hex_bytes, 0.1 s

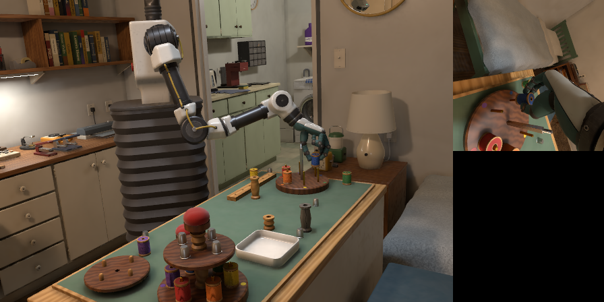R 279 377 1375, 3 96 -27, 100 -1 6, 21, tips 15 28 125, 24 64 125, 6 65 126, -10 43 56, -22 42 51. Base. Camera 479, -2 24 97, 100 7 0

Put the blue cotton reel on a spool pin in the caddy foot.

8227FB889800800800EF2800800800800800800800800800800800800800800800800800800
